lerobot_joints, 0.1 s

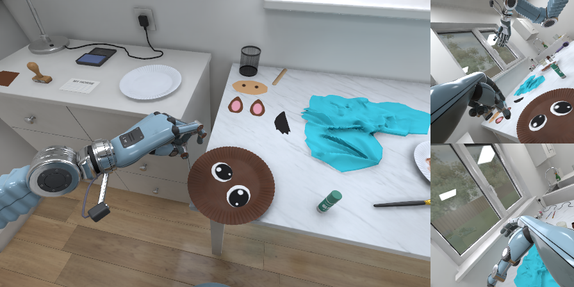R joints 66 66 -15 139 28 -106 137, 567 -210 430, 78 55 -30, 59 -81 3, 108, tips 16 23 126, 25 155 127, 7 155 127, -11 156 122, -28 156 103. L joints -11 62 1 139 80 -18 -23, 420 128 126, 36 -37 -86, -59 62 -52, 10, tips 17 -64 127, 16 -112 128, 7 -70 81, -9 -63 72, -20 -61 63. Torso joints 288. Camera 157 16 479, 62 13 -77, 21 -98 0
{"right_j1.pos": 65.8, "right_j2.pos": 66.4, "right_j3.pos": -14.9, "right_j4.pos": 138.8, "right_j5.pos": 28.0, "right_j6.pos": -105.7, "right_j7.pos": 137.1, "right_grip.pos": 100, "right_thumb_x.pos": 16.1, "right_thumb_y.pos": 22.8, "right_thumb_z.pos": 126.3, "right_index_x.pos": 24.9, "right_index_y.pos": 155.3, "right_index_z.pos": 127.3, "right_middle_x.pos": 6.5, "right_middle_y.pos": 155.1, "right_middle_z.pos": 127.3, "right_ring_x.pos": -11.4, "right_ring_y.pos": 155.8, "right_ring_z.pos": 122.5, "right_little_x.pos": -28.0, "right_little_y.pos": 155.9, "right_little_z.pos": 103.0, "left_j1.pos": -10.5, "left_j2.pos": 62.4, "left_j3.pos": 0.8, "left_j4.pos": 139.3, "left_j5.pos": 80.3, "left_j6.pos": -18.0, "left_j7.pos": -22.6, "left_grip.pos": 10, "left_thumb_x.pos": 17.2, "left_thumb_y.pos": -64.3, "left_thumb_z.pos": 127.0, "left_index_x.pos": 16.1, "left_index_y.pos": -111.9, "left_index_z.pos": 127.6, "left_middle_x.pos": 6.8, "left_middle_y.pos": -70.1, "left_middle_z.pos": 81.2, "left_ring_x.pos": -9.3, "left_ring_y.pos": -62.9, "left_ring_z.pos": 71.9, "left_little_x.pos": -20.4, "left_little_y.pos": -60.6, "left_little_z.pos": 63.0, "t1.pos": 288.2}

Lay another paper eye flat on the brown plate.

{"right_j1.pos": 66.1, "right_j2.pos": 66.4, "right_j3.pos": -14.9, "right_j4.pos": 138.7, "right_j5.pos": 28.1, "right_j6.pos": -105.9, "right_j7.pos": 137.1, "right_grip.pos": 100, "right_thumb_x.pos": 16.1, "right_thumb_y.pos": 22.8, "right_thumb_z.pos": 126.3, "right_index_x.pos": 24.9, "right_index_y.pos": 155.3, "right_index_z.pos": 127.3, "right_middle_x.pos": 6.6, "right_middle_y.pos": 155.1, "right_middle_z.pos": 127.3, "right_ring_x.pos": -11.4, "right_ring_y.pos": 155.8, "right_ring_z.pos": 122.5, "right_little_x.pos": -28.0, "right_little_y.pos": 155.9, "right_little_z.pos": 103.0, "left_j1.pos": -10.2, "left_j2.pos": 66.8, "left_j3.pos": 6.2, "left_j4.pos": 134.6, "left_j5.pos": 98.0, "left_j6.pos": -18.8, "left_j7.pos": -33.9, "left_grip.pos": 8, "left_thumb_x.pos": 16.2, "left_thumb_y.pos": -65.9, "left_thumb_z.pos": 127.0, "left_index_x.pos": 15.9, "left_index_y.pos": -112.0, "left_index_z.pos": 127.4, "left_middle_x.pos": 7.3, "left_middle_y.pos": -69.0, "left_middle_z.pos": 81.2, "left_ring_x.pos": -9.3, "left_ring_y.pos": -62.9, "left_ring_z.pos": 71.8, "left_little_x.pos": -19.7, "left_little_y.pos": -60.7, "left_little_z.pos": 63.2, "t1.pos": 287.4}
